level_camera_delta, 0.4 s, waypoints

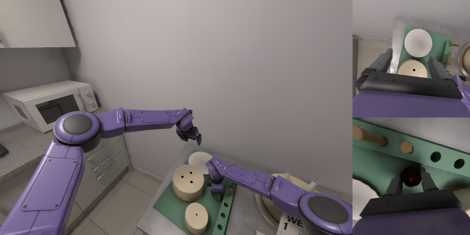R 216 689 381, 17 99 -2, -13 0 -99, 48. L 77 446 535, 25 87 43, 87 0 -49, 94. Base. Camera 720, 0 50 86, 100 0 0

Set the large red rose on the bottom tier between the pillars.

R508441507500493500497 L500500500 B500500500
